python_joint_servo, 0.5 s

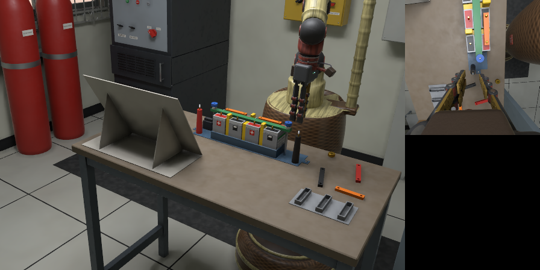R joints -13 -9 28 107 -2 54 113, 476 92 187, 0 -2 -100, -99 14 0, 36. Torso joints 186. Base. Camera 1799 414 713, -80 -42 -42, -47 88 2
arm.servo_j([-0.229, -0.155, 0.484, 1.862, -0.032, 0.939, 1.964])
arm.gripper.move(0.036)
torso.move(0.186)
base.move(0.000, 0.000, 0.000)

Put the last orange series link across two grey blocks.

arm.servo_j([-0.420, 0.107, 0.491, 1.635, -0.024, 0.895, 2.161])
